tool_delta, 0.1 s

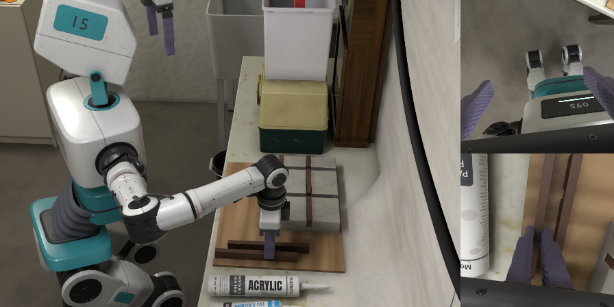R 72 1153 1059, 0 100 -1, 9 1 100, 11. L -220 861 1624, 0 100 0, 43 0 -90, 128. Base. Camera 2055, -1 62 78, 100 2 0

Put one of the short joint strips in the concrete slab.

R499501481500500499489 L500500500 B500500500
